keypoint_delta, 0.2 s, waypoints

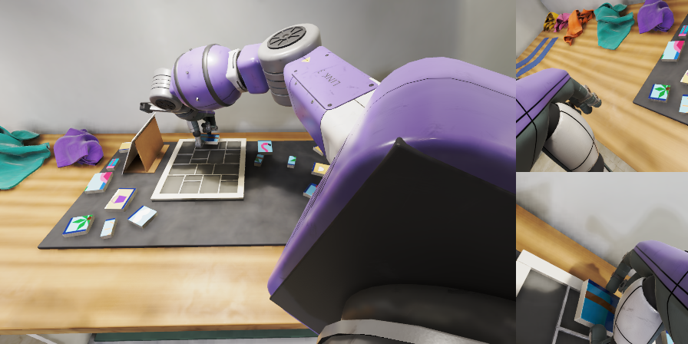R -159 365 588, 16 99 -2, 21 -2 98, 26, tips 16 19 106, 16 75 108, 6 45 64, -10 42 57. L -305 198 123, 0 100 0, 87 0 -49, 96, tips 15 12 123, 21 -106 124, 4 -106 125, -13 -107 122. Base. Head -61 40. Camera 404, 0 64 77, 100 0 0

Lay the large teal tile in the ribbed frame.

R499505500504501516497501486t500502499i501497498m500500500r500499501 L499500500 B500500500
